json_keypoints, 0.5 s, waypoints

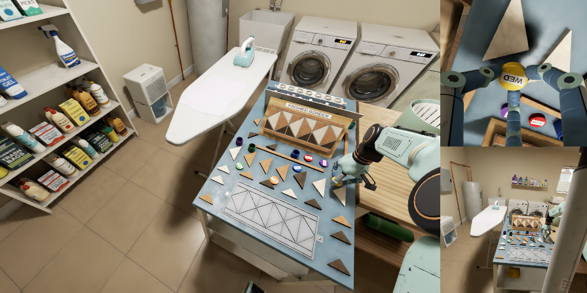R 596 68 42, 0 0 -100, -18 98 0, 32, tips 0 -26 146, 21 13 146, -19 11 145. Base. Camera 38 255 665, 51 38 -77, 60 -80 0
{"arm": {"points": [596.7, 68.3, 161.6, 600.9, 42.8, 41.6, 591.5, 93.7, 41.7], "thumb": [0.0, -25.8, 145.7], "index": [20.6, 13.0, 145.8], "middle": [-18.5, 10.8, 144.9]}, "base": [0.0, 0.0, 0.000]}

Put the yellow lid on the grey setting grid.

{"arm": {"points": [472.1, 126.3, 177.4, 476.5, 108.6, 57.4, 466.6, 143.6, 57.4], "thumb": [0.0, 3.1, 130.8], "index": [-12.2, -9.3, 120.9], "middle": [11.7, -6.2, 123.8]}, "base": [0.0, 0.2, 0.000]}
